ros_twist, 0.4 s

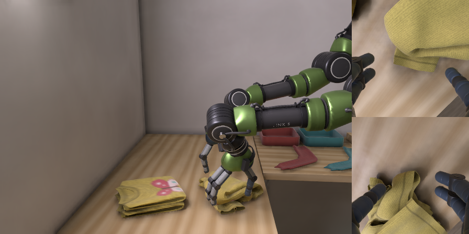R 632 40 53, 3 -4 -100, -70 -71 0, 69, tips 0 -44 146, 12 43 147, -12 43 147. L 558 239 53, 18 -11 -98, -76 -65 -7, 100, tips 0 59 145, 12 -58 147, -12 -58 147. Base. Camera 443 1049 467, 31 -93 -23, -95 -31 -3

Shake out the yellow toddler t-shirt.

right_twist: {linear: {x: -0.001, y: 0.006, z: -0.058}, angular: {x: 0.00, y: 0.00, z: 0.00}}
right_gripper: {position: 0.069}
right_thumb: {thumb_x: 0.000, thumb_y: 0.000, thumb_z: 0.000}
right_index: {index_x: 0.000, index_y: 0.000, index_z: 0.000}
right_middle: {middle_x: 0.000, middle_y: 0.000, middle_z: 0.000}
left_twist: {linear: {x: 0.003, y: -0.006, z: -0.058}, angular: {x: 0.02, y: 0.13, z: -0.03}}
left_gripper: {position: 0.100}
left_thumb: {thumb_x: 0.000, thumb_y: 0.000, thumb_z: 0.000}
left_index: {index_x: 0.000, index_y: 0.000, index_z: 0.000}
left_middle: {middle_x: 0.000, middle_y: 0.000, middle_z: 0.000}
cmd_vel: {linear: {x: 0.000, y: 0.000}, angular: {z: 0.000}}
